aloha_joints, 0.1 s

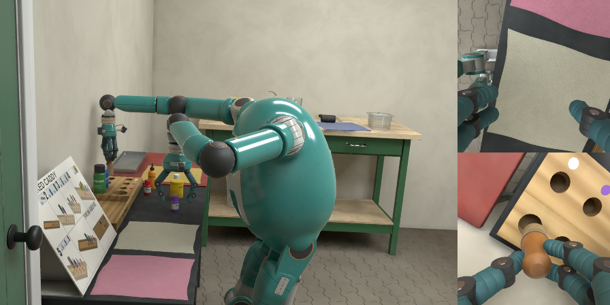R joints 80 65 -59 44 88 -91 -120, 571 -503 932, -1 3 -100, -43 90 3, 12, tips 0 -15 145, 12 17 147, -12 12 145. L joints 78 61 -55 129 -90 98 83, 356 157 960, 1 0 -100, 100 -1 1, 69, tips 0 44 145, 12 -42 146, -12 -42 146. Torso joints 468. Base. Camera 548 1706 1461, -22 -95 -22, -98 21 5
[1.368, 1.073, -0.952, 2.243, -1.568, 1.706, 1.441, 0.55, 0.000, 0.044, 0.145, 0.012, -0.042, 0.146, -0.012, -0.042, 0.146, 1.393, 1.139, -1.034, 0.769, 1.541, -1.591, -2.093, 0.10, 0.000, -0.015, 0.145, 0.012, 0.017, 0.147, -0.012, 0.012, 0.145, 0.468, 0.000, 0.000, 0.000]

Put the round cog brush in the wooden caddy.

[1.368, 1.073, -0.952, 2.243, -1.568, 1.706, 1.440, 0.55, 0.000, 0.044, 0.146, 0.012, -0.043, 0.146, -0.012, -0.043, 0.146, 1.389, 1.128, -1.036, 0.744, 1.534, -1.575, -2.109, 0.00, 0.000, -0.001, 0.139, 0.012, 0.003, 0.141, -0.012, 0.006, 0.143, 0.468, 0.000, 0.000, 0.000]
